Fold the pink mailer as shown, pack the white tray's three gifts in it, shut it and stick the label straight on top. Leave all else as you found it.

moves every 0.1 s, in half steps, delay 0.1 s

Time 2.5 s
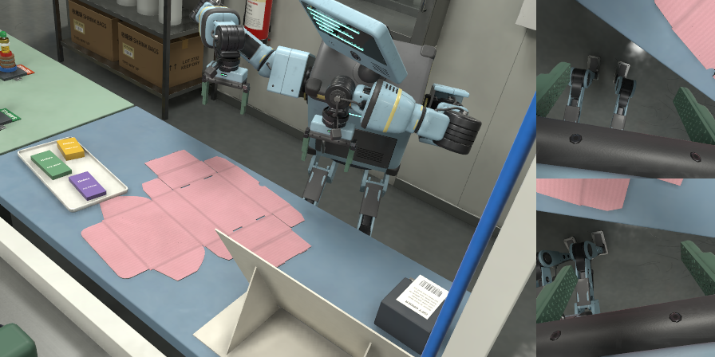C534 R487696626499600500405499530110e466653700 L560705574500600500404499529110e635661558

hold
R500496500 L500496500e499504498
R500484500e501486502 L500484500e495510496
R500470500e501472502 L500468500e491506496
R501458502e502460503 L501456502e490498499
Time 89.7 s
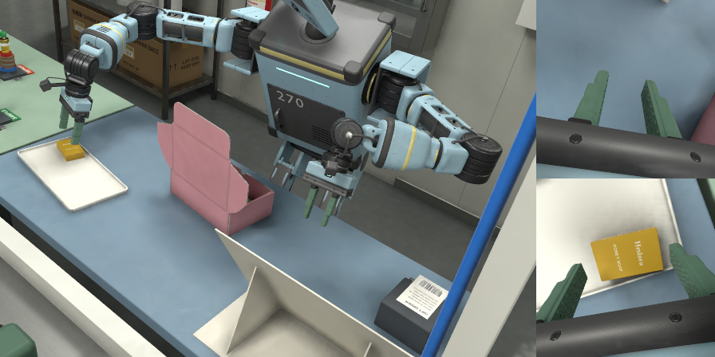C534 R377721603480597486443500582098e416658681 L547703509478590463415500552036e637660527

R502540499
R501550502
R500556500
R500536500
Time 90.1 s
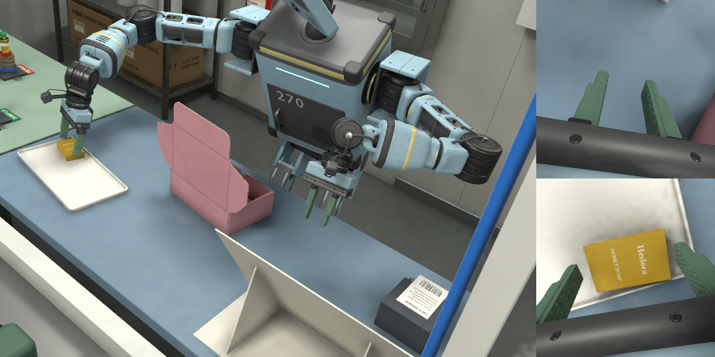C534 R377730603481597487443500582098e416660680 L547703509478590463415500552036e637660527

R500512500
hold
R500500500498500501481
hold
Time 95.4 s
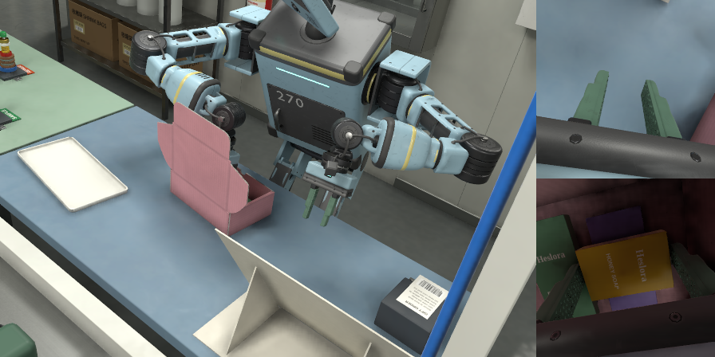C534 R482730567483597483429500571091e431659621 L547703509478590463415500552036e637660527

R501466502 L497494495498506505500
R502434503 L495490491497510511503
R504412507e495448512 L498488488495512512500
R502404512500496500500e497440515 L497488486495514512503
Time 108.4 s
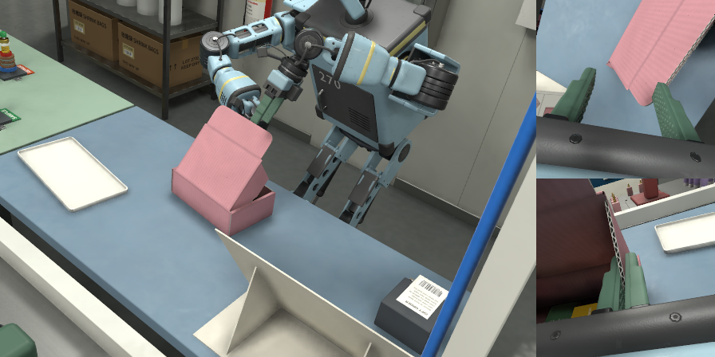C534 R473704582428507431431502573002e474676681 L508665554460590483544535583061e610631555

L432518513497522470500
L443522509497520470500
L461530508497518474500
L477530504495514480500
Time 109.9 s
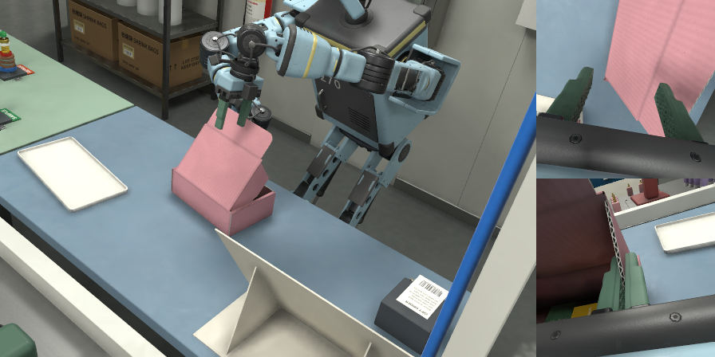C534 R472704582428507431431502573002e474676681 L492673557485598485569521570066e576633572

hold
L516520516e523498480
L532540532500502500500e545500463
L532546528e539504467
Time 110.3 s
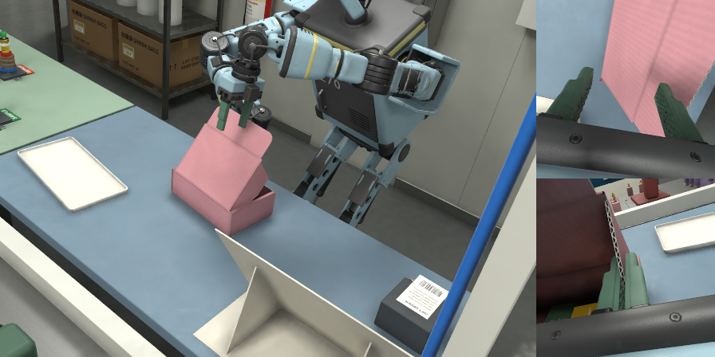C534 R472704582428507431431502573002e474676681 L495676560486598485569521569066e578633571

L520542519
R499504498 L514548513
L510554510
L505554504
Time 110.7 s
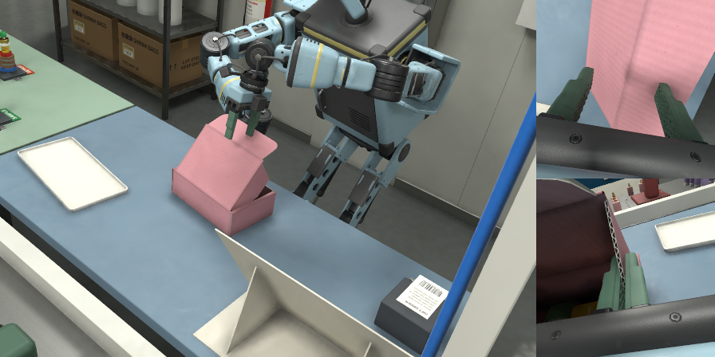C534 R473705582428507431431502572003e474676681 L499685564485598485569521569066e584635565

L503548501
L499536498
L497528495
L499510498
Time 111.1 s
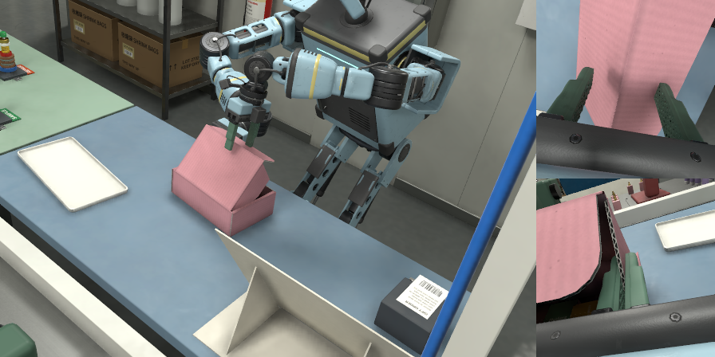C534 R473705582428508431431502572002e474676681 L499693564485598486569521569066e585639564

L504492502
L501478502
R500500500500500500520 L499474498
R501500502 L496482498
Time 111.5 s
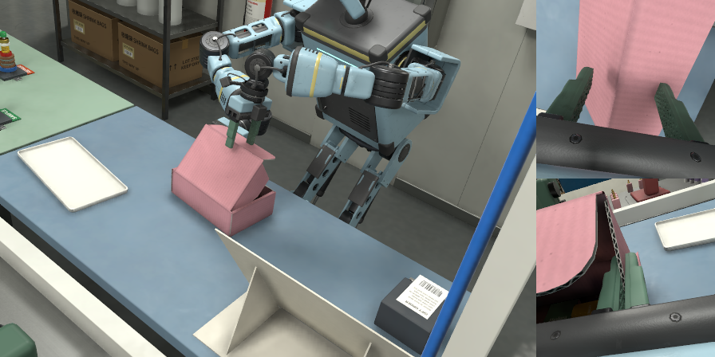C534 R473705582428509431431502572002e474676681 L500689565486598486569520569067e585638564

R506500506 L496496498498500501500
R517500518
R530498529e498500504
R544496542e496498505
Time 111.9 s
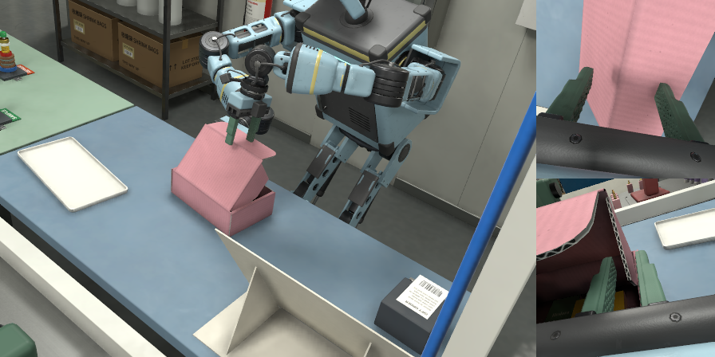C534 R475705585428509431431502572022e473676682 L500688564485598485569521569067e585637564

R547494547502500499494e494500510 Le502492503
R528498533509490495500e486490524
R503504514515480489493e474474540
R492508507518476487500e470466549
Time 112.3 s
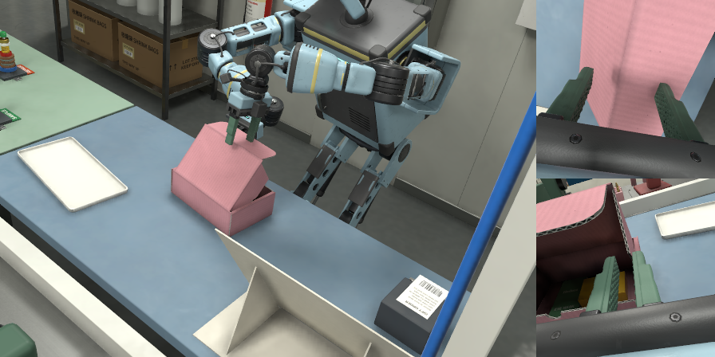C534 R483704592432513428427501569011e472675685 L500688564485598485569521569066e585636564

R492508507519474489497
R492506507519474489500 L500500500
R492510507520474486495
R493516504518476487500
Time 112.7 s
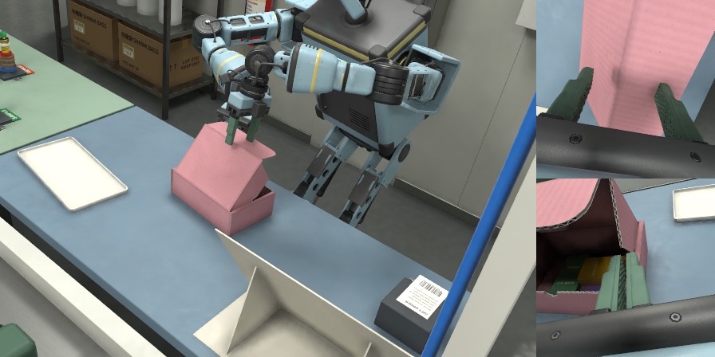C534 R481706594451532419414499551000e465666698 L500688564485598485569521569066e585636564

R494524501516480491500
R493532495510488494500e498496508
R492538491e502510495
R495536491e502516495 L501506502
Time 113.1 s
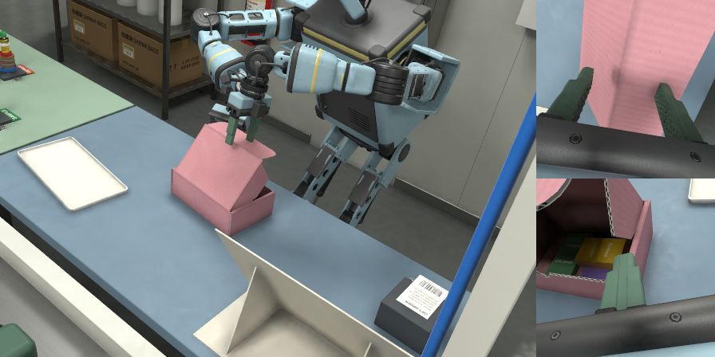C534 R479713593461541417410500543000e464665701 L500688564485598485569521569066e585636564

R498530497 L504514502
R501526502 L504528502
R502530503 L501540502498500501496
L494542494494500506500
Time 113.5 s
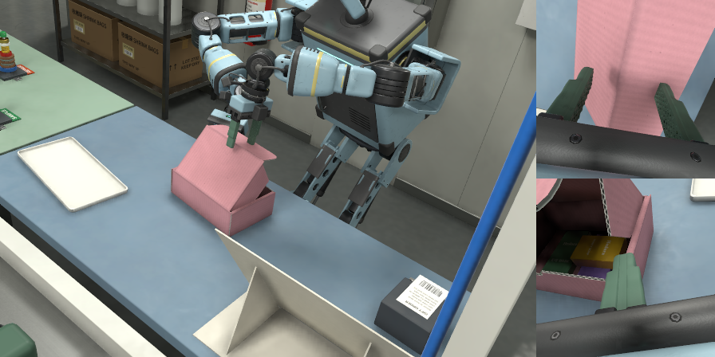C534 R479714593460538416410500543000e464667700 L501691566485598485569521569067e585638564

L490538490490500510488
L490534490486500515500
L492532491484500516500
L494534494486500515500
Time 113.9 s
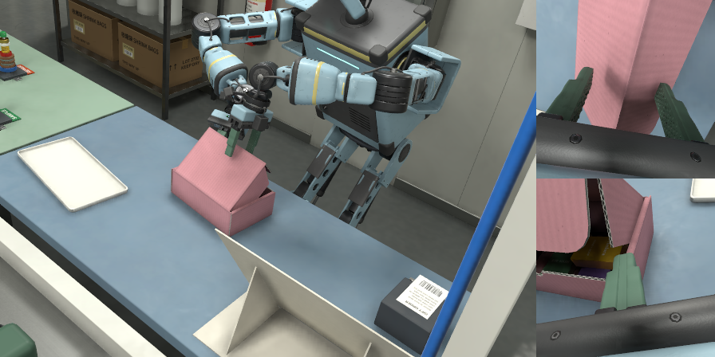C534 R479714592460537416410500543000e464668701 L500699565476594476567534566055e588641561

L496534498487500514500
L499538498487500514500e509506492
L499538498488500511504e506506494
L499538498e501510497
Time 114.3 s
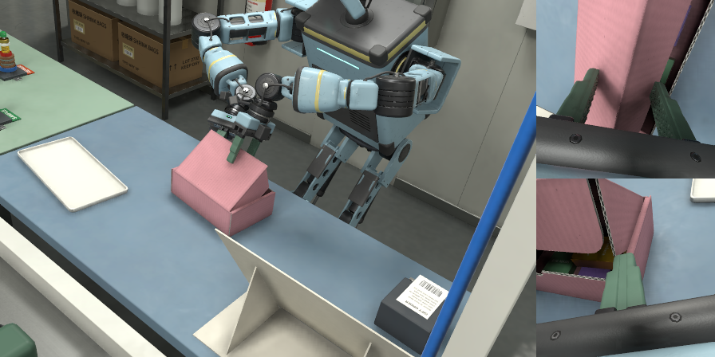C534 R479714593460537416410500543000e464668701 L500706565467589467563546562060e590642559

L498540497498500501500
L497530495
L498522497
L498516497
